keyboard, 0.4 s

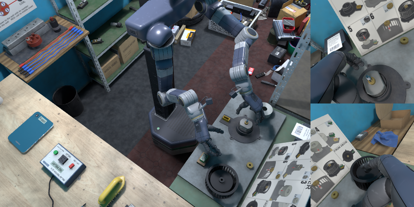R 181 993 457, 73 64 -23, -30 0 -95, 94, tips 15 -8 124, 23 100 126, 7 102 125, -10 40 66, -21 39 59. L 345 1043 607, -13 98 -15, -80 -1 60, 84, tips 15 3 124, 24 -96 125, 6 -96 125, -10 -40 61, -22 -40 55. Base. Camera 2060, -8 82 57, 99 10 0

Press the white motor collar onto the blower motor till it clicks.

R> d8 r6 w9 L> d10 r47 w72 k6 j4 x3 thumb 0 -1 0 index 0 1 1 ring 0 0 3 little 1 0 2
